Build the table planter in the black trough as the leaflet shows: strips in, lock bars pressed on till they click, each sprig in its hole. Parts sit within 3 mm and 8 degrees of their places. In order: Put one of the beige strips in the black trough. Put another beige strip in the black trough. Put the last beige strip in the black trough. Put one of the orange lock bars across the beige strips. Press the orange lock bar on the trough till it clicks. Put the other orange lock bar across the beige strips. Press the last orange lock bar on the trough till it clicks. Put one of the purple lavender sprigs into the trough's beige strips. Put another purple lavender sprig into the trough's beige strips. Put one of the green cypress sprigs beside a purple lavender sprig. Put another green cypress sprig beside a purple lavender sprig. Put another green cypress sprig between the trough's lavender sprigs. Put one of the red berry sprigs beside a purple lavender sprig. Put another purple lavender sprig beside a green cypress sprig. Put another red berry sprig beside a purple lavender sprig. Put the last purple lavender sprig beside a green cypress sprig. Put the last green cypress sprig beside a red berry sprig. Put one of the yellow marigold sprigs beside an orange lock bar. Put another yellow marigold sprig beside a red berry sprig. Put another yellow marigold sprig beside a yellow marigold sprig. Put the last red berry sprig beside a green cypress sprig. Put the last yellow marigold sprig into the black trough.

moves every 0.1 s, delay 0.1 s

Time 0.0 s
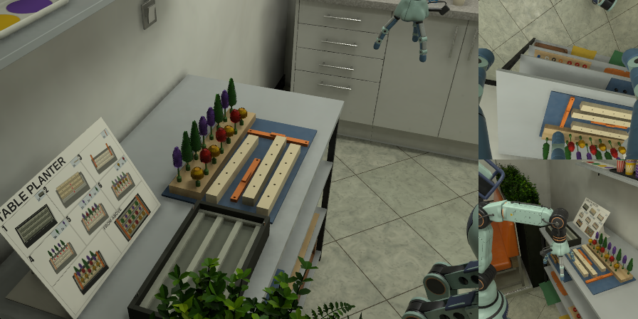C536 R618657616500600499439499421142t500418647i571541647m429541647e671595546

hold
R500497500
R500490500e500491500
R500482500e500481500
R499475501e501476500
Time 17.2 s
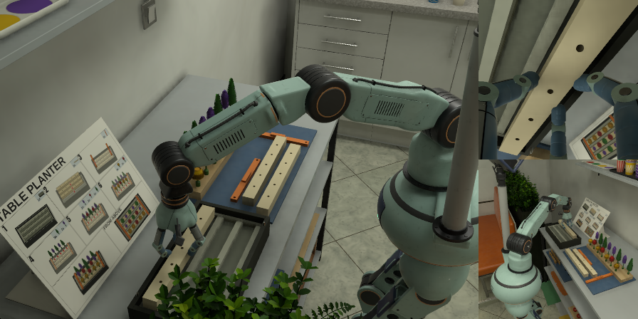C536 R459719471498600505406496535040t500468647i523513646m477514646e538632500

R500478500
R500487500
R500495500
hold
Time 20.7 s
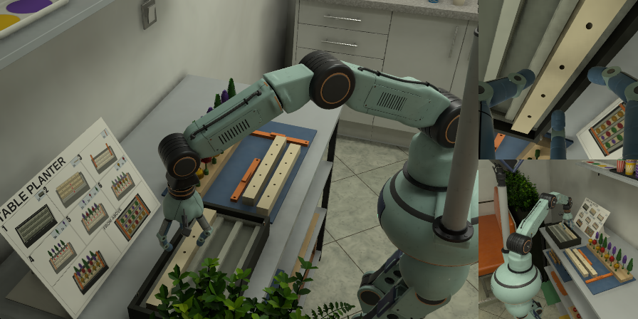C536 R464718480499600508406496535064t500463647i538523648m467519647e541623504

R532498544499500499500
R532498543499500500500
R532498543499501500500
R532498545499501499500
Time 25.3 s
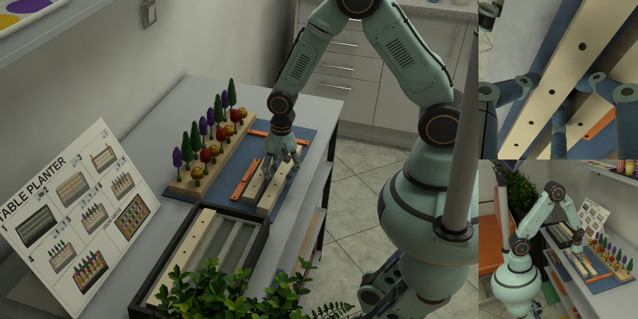C536 R524733560500600500408501538042t500469647i523515646m476515646e564593548

R493470486
R486468475
R481470467
R479474463500499500500
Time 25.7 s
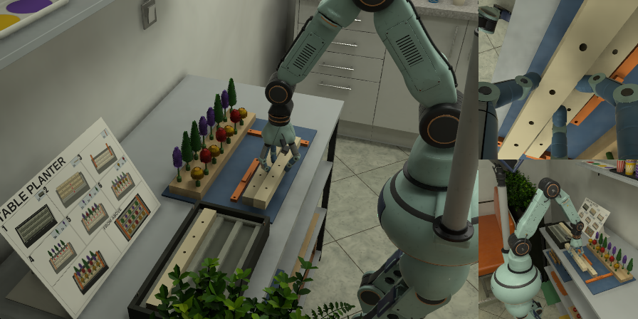C536 R521721555500600500407500538041t500470647i523516645m477516645e571587543

R478475461
R478475461
R478478460
R477482459
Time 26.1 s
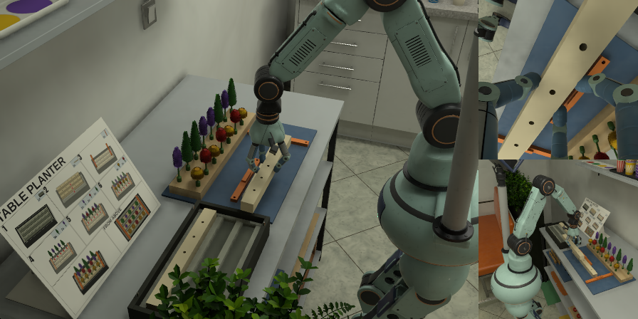C536 R512710538500600500407500537041t500470647i522516645m477516645e573585535

R475487457499499500500
R475491457i497494499m503495499
R475495456
R475499456
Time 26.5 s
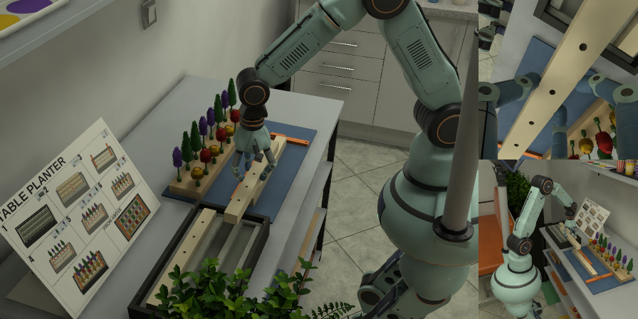C536 R501704520501600500407501536041t500470647i522516645m477516645e570587527

R475501456
R475502456
R475503457499499501500
R475505456
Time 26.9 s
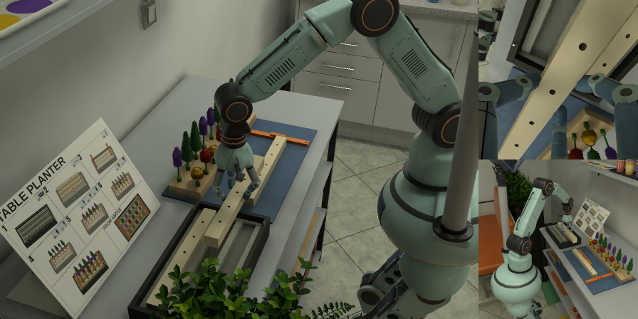C536 R490704500501600500407501536041t500470647i523515646m477516646e561594519

R475506456
R475506456500499500500
R475506456
R477506459i497494498m503494498
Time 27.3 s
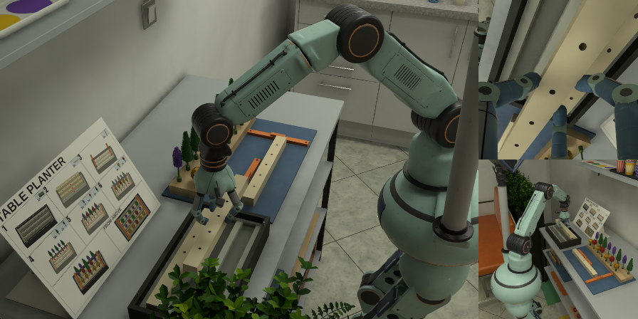C536 R481706483501600500406501535041t500470647i523515646m477516646e552604509

R486504475
hold
hold
R500499501499500501500
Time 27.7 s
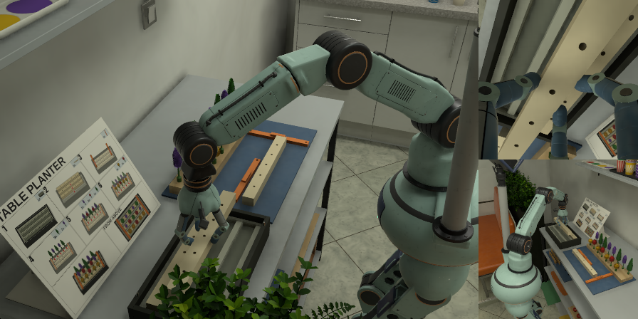C536 R473709469501600500406501535040t500470647i522515646m477515646e547614502

hold
hold
R500514501
R500529501
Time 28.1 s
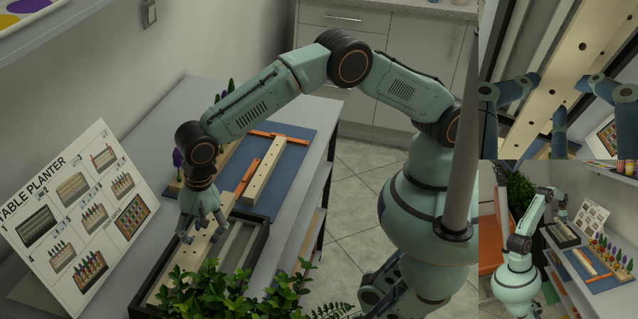C536 R473709469500600500406500535040t500470647i522515646m477515646e548613502

R500531500
R500525499
R500520500
R500516500
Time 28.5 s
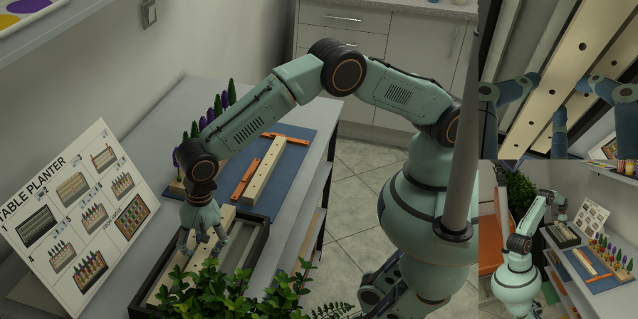C536 R473719470500600500406500535040t500470647i522515646m477515645e545618501

R500513500
R500511500t500508498m502494499
R500506500
hold
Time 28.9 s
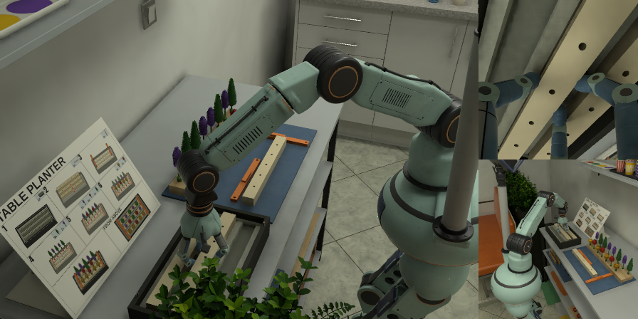C536 R473726470500600500406500535040t500469647i522515646m477515645e543621501

hold
R500501500t500504499i499497499m501497499
Rt500499500i500499500m500499500
Rt500498500i502501500m498501500
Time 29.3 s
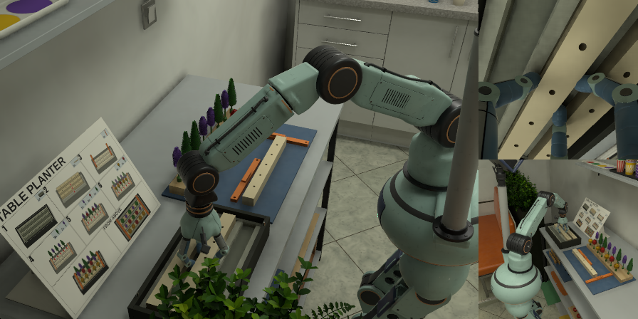C536 R473727470500600500406500535041t500469647i522515646m477515646e543621501

Rt500496500i504502500m496502500
R501501500t500491499i510505500m490505500
Rt500492500i512505501m488505501
Rt500495500m491503501
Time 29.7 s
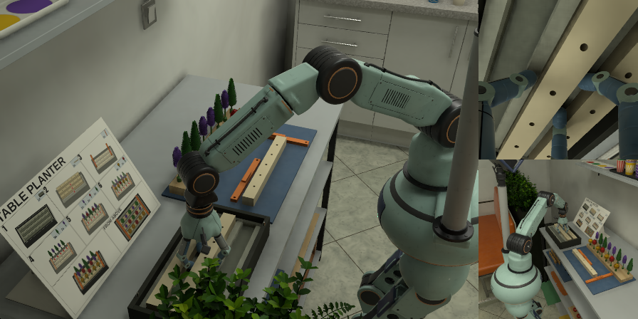C536 R473727470500600500406500535054t500462646i528518646m471518646e543622501

Rt500499500i507502500m493502500
Ri505502500m496502500
hold
hold
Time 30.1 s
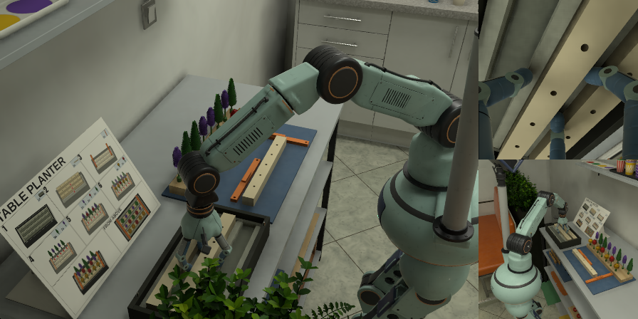C536 R473727470500600500406500535065t500460647i536519646m464519646e543621500

R500483503t500502500i498500501m502500501
R502468509t500503500i496499500m504499500
R510474525t500507499i490495499m509495499
R517487541t500507499i490495498m510495498
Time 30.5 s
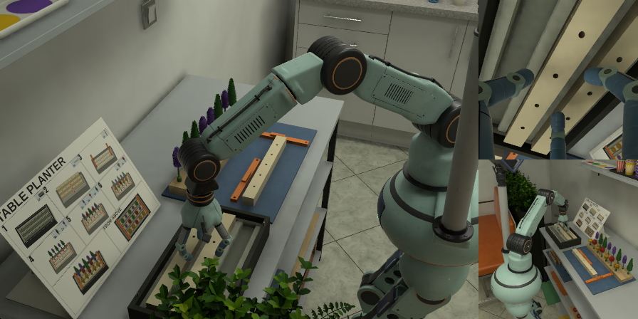C536 R474719473500600499406500535062t500462646i534519647m466519647e545617502

R520495549500500499500t500499500i500501500m500501500
R521497552i504502501m496502501
R521499552i505503501
R521499551
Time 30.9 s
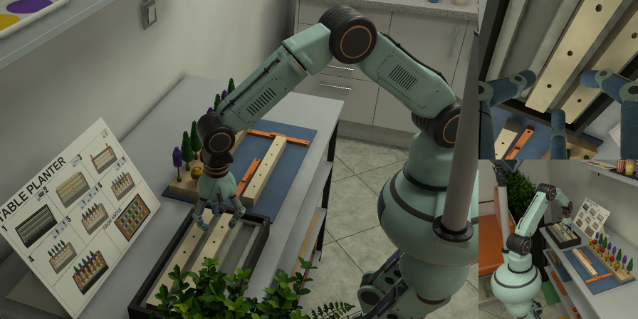C536 R483717494500600499406500535057t500463646i532518646m468518646e551605513

R521499551
R521498552
R520498552
R520499551501501499500
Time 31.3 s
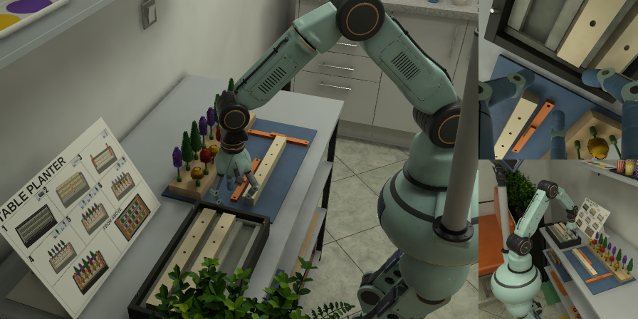C536 R492716517500600499406500535060t500462646i533519646m467519647e557597524

R520499551
R520499551
R521499551
R520498551
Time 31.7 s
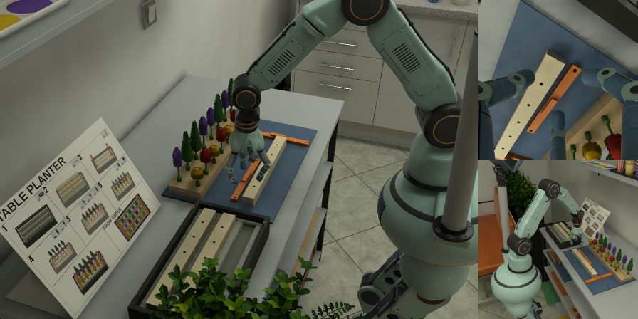C536 R501715539500600499407501536060t500462646i533519646m467519647e563592534

R520498551
R520499551
R521499551501501500500
R519498548
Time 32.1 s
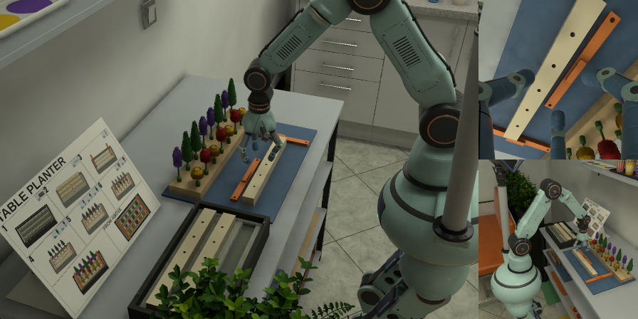C536 R510715562500600499407501536060t500462646i533519646m467519647e568589544

R512499529
R504500510
hold
hold
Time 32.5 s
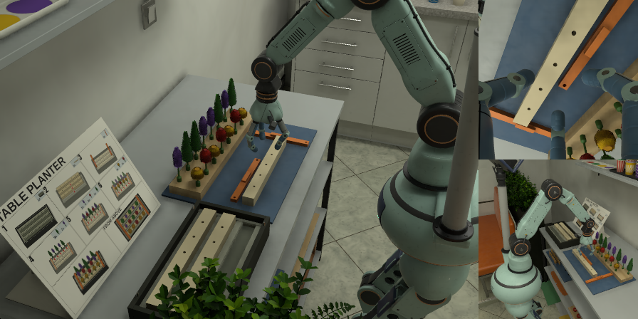C536 R514714572500600499407500536060t500462646i533519646m467519647e571589549

R499521499
R498539499501499500500
R497537499
R499525499
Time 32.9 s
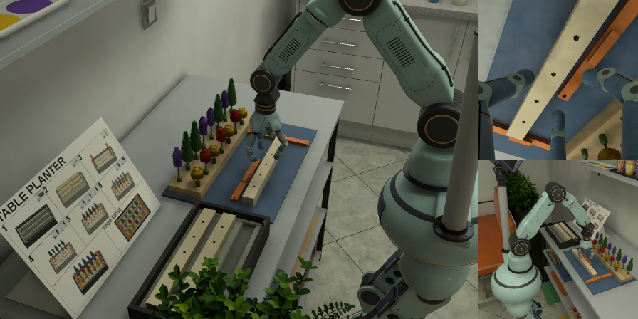C536 R513725572501600500407500536060t500462646i533519646m467519647e566593551

R501519499
R501517500
R500510500
R499504500
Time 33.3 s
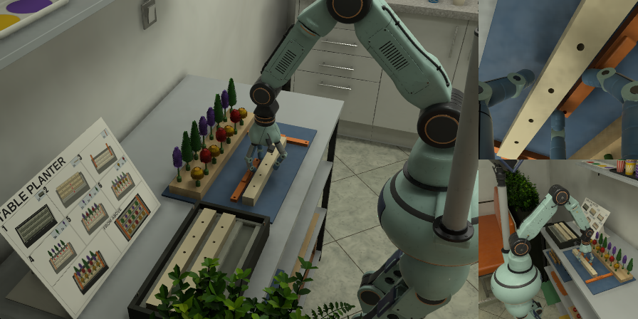C536 R514732572500600501407500536060t500462646i533519646m467519647e560598553

R500500500
Rt500505500i495497500m505497500
Rt500511500i490494500m511494500
Rt500511500i490494500
Rt500505500i490494500m511494500
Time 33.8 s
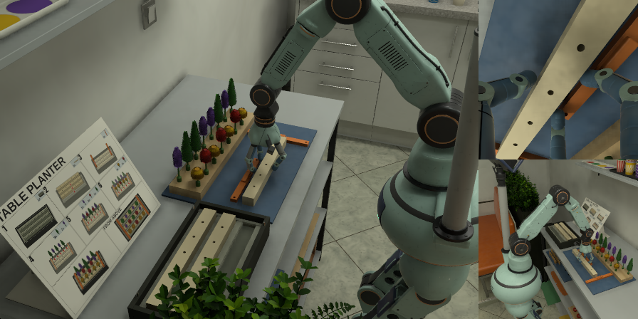C536 R513733572500600501407500536051t500467646i529517646m471516647e560598553

Rt500502499i499499499m502498499
Rt500506497i496496497m504496497
Rt500508497i496495497m504495496
Rt500510497i494494497m505493497
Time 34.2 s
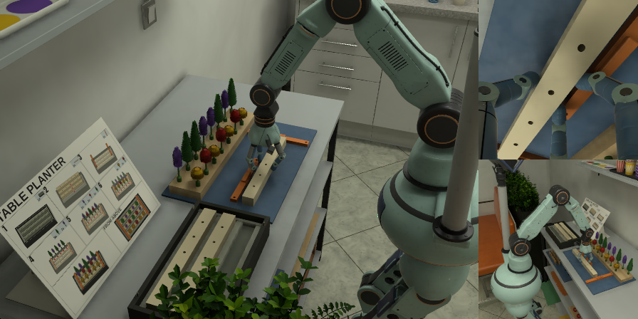C536 R513733572500600501407500536043t500468647i524515647m477515647e560598553

Rt500509498i495494498
Ri496494498
Rm504493498
R500498500
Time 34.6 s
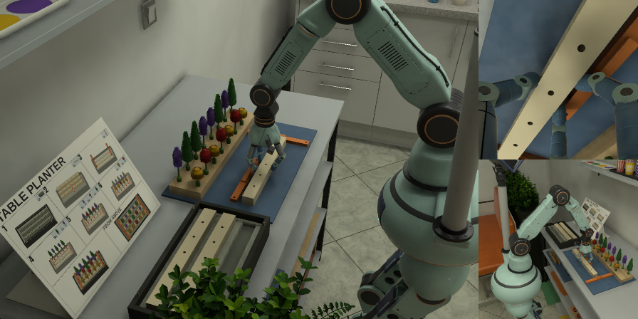C536 R513733572500600501407500536041t500469647i523515646m477514646e560599553

R500487500
R499476496
R496471482i497494498m503493498
R492472467
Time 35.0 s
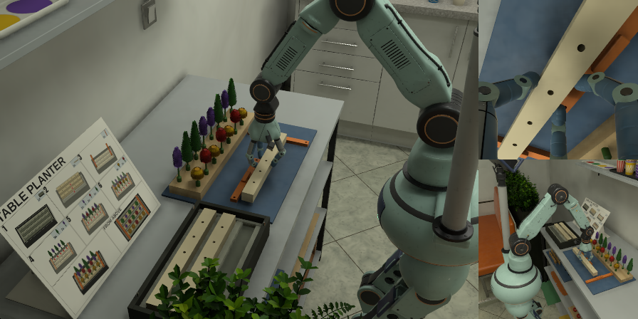C536 R513728571500600501407500536041t500469647i523514646m477514646e563595551

R489475457i498493499m502493499
R488479454
R487481453
R487482453
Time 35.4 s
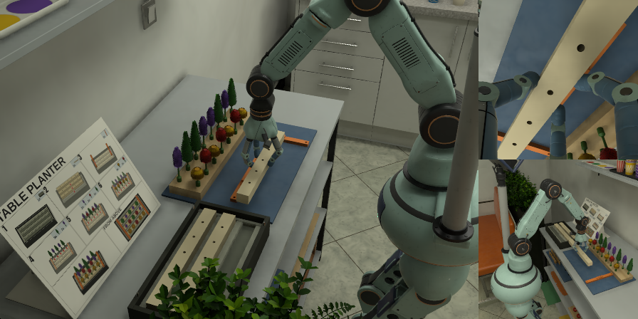C536 R509717554500600501407500536041t500468647i523514646m477513646e567590542

R487484451
R488487451
R487491450499499500500
R487494449
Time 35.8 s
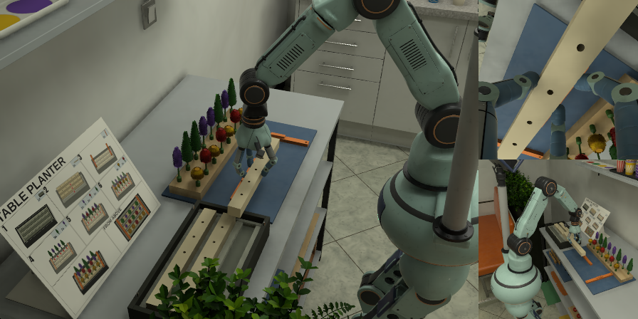C536 R503710533500600501407500536041t500468647i523514646m477513646e568588532

R487497449
R487499450
R486500450
R486499450
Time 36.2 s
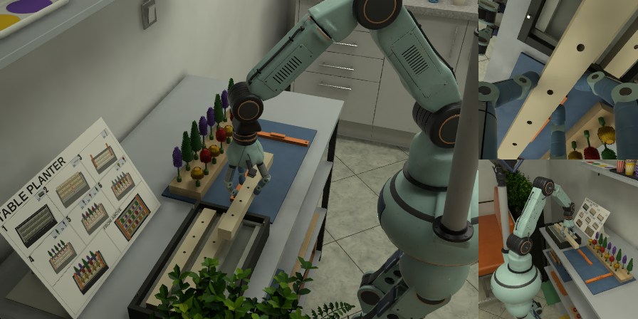C536 R498709511501600501406500535041t500468647i523514646m477513646e564591523

R487500450
R487500449
R487500449
R487499449
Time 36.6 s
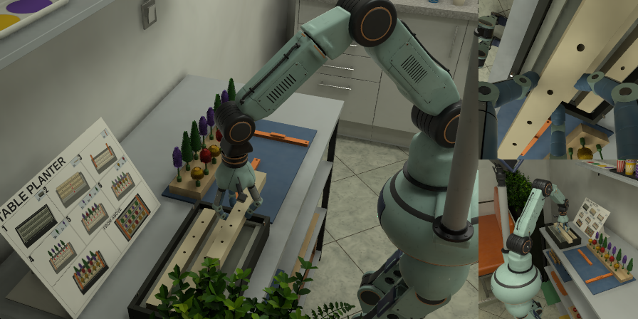C536 R492709488501600501406500535041t500468647i523514646m477513646e559596513

R487499450
R488500453500499500500
R492500470
hold
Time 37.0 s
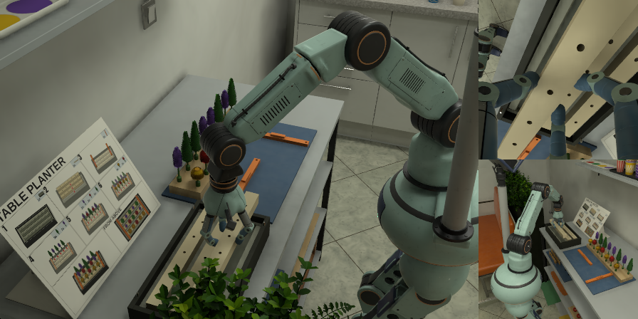C536 R487709469501600501406500535041t500468647i523514646m477513646e554605501

hold
hold
hold
hold
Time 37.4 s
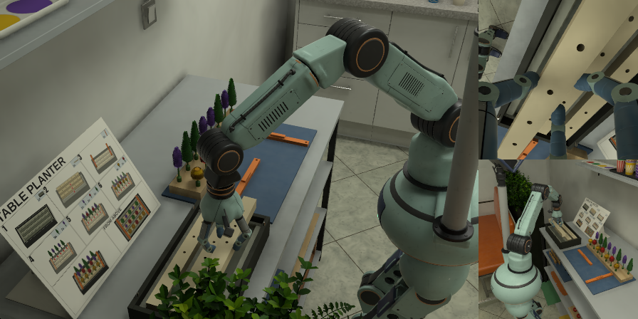C536 R486709464501600501406500534041t500468647i523514646m477513646e554606500

R500514501499500500500
R499528501
R499530501
R499523500
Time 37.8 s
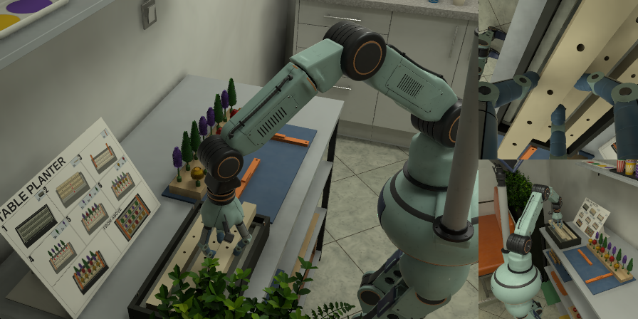C536 R486713464501600500406501534041t500468647i523514646m477513646e552609500

R500519501
R500515501
R500512500
R500510500
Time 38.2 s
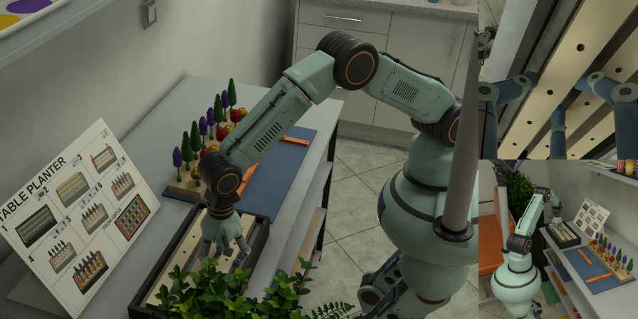C536 R485724465501600501406501534041t500468647i523514646m477513646e549613498

R500506500
hold
hold
Rt500505498i499497499m501497499
R499501500t500499500i499500500m500499500
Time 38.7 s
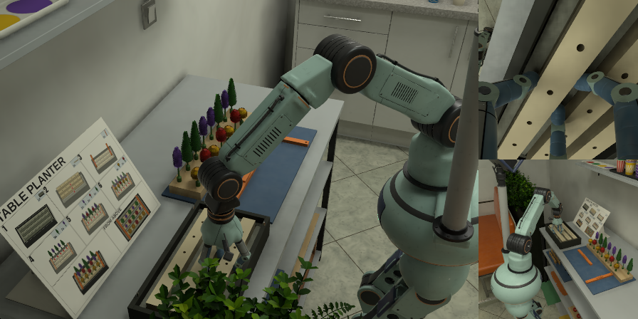C536 R485727465501600500406501534041t500468647i523514646m477513646e548614498

Rt500498500i502501500m498501500
Rt500496500i504502500m496502500
Rt500495500i507503500m492504500
Ri507503500m493504500
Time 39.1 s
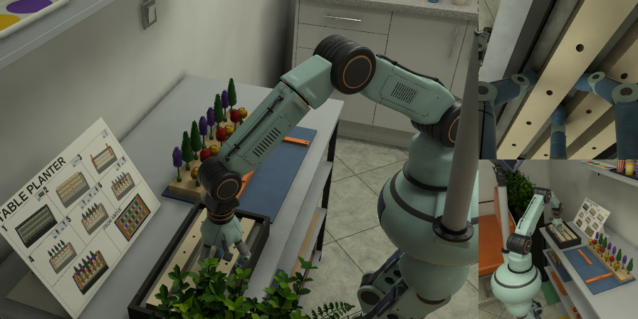C536 R485727465501600500406501534045t500465647i524515646m475514647e548614498

Rt500500499i506503500m494504500
Ri505504501
Rm496504501
hold
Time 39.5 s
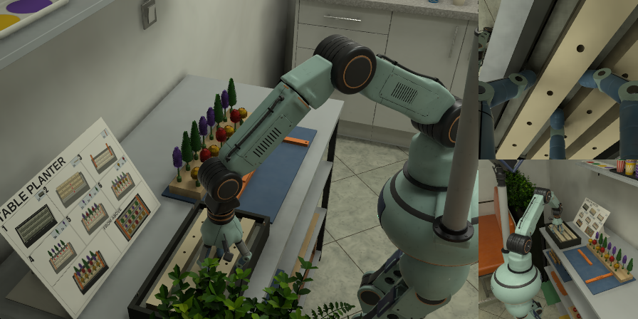C536 R485727465501600500406500534054t500464646i531517646m469516646e548614498

Rt500500501i503503501m498504501
hold
Ri502504500
Rm499504500
hold
R499492502t500506500i491496500m504499500
R499476504m509496500
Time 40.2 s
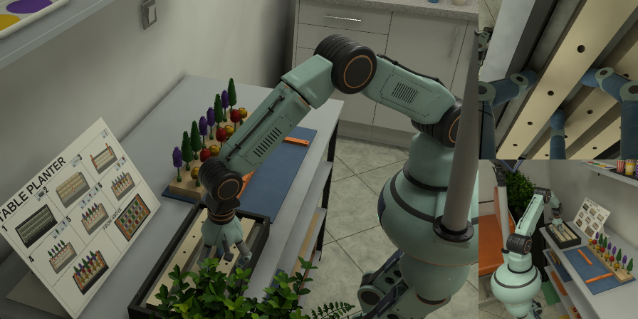C536 R485727464501600500406501534056t500465647i532518646m468517646e548614498

R502469515498498500500t500506500i491495500
R505476533496495502500t500505499i497498499m504497499
R507485547494493503500t500509497i493496497m507496497
R508489553493492503500t500502499i498499499m502499499
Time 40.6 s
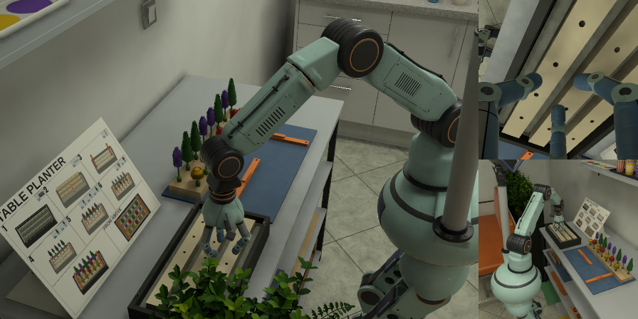C536 R486717472499600497405500531039t500472647i523514646m476514646e553606504

R508492553494492503500t500503499i495497499m505497499
R508494553494492503500t500498501i502501501m499501501
R508496553494492503500t500503500i497498500m503498500
R509497554494492503500t500498502i503502502m497501502
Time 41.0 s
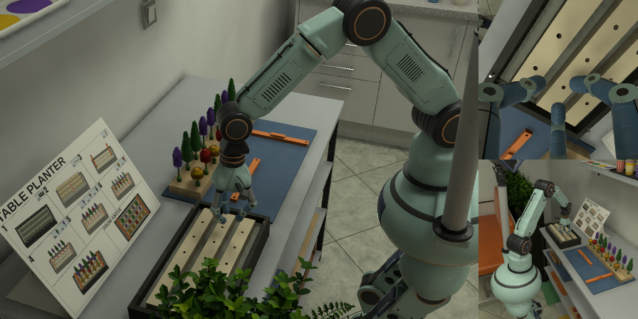C536 R489713494495599487402497519030t500476645i520511645m480512645e559596519

R508499553495491504500t500498501m498501501
R508501553495491504500
R508503554495492504500
R508506554494492504500
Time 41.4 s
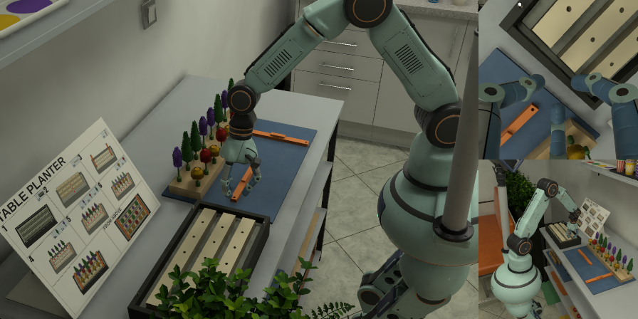C536 R493712517491597477401493507035t500474647i522513647m478512646e563592532

R508508552494492505500
R507510552495492505500
R508511552495492505500
R507511552495492506500
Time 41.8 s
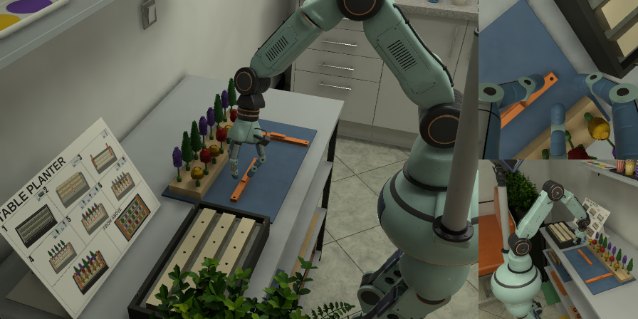C536 R496715541487594467401486497036t500474647i522513647m478513646e563593545

R506508541497494505500
R503504519
R501501503500499500500
hold
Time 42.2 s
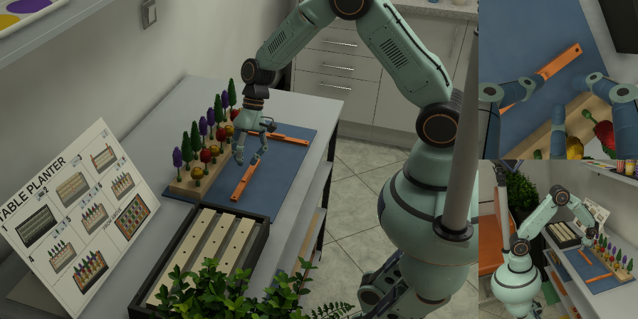C536 R498718557484591461403479490036t500474647i522513647m478513646e562597556

R500500500
R500511500
R500530499
R500537499
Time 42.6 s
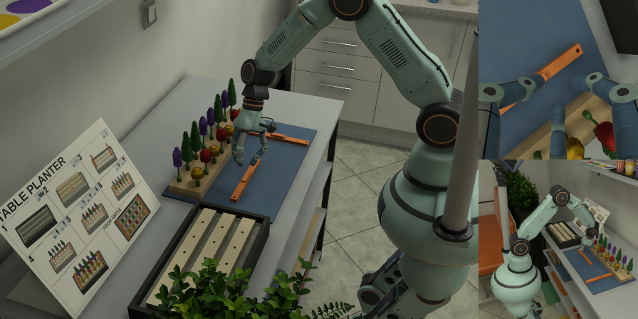C536 R499720557485591461403479489036t500474647i522513647m478513646e561598556

R500529500
R500521500
R500518500
R500513500
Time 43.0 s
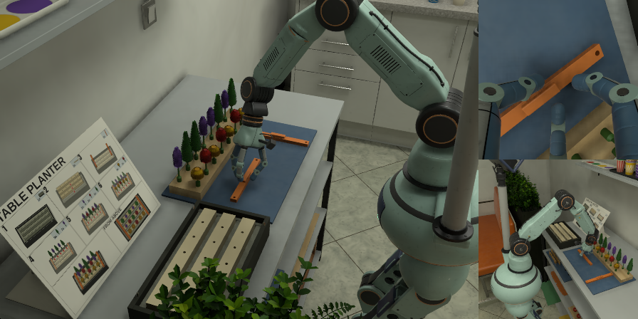C536 R499733557485591461403479489036t500474647i522513647m478513646e555606559

R500506500
hold
Rt500510501i490494500m509494501
hold
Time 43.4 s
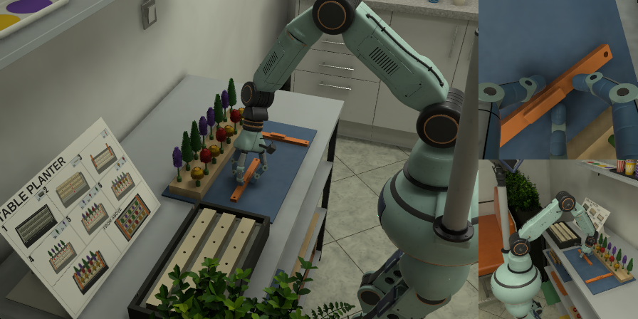C536 R499736557485591461403479489034t500476646i522513647m478513646e554608559

Rt500505501i495497499m504497500
Rt500501499i495497497m503496497
Rt500504497i493496495m507494495
Rt500503497
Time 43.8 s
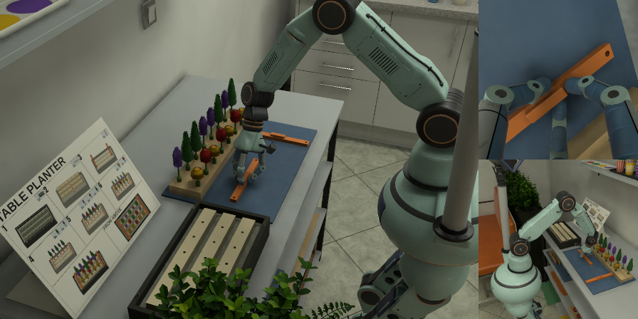C536 R499736557485591461403479489020t500483646i515509646m484511647e554608560

Rt500505498i493496497m508493496
Ri494497498
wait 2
R500488499
R499475496
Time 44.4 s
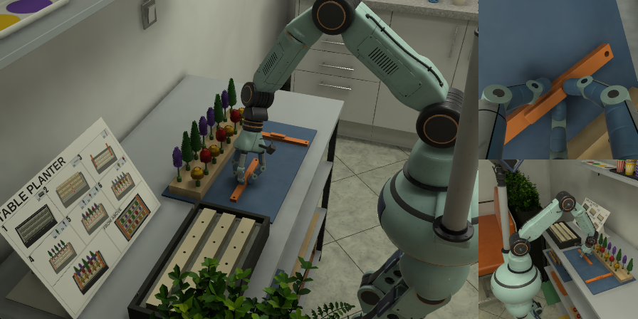C536 R499736557485591461403479490018t500483646i514507645m484510646e554608560

R494468481t500504499i498500500m505495498
R489469466
R485471457
R484474454t500504498
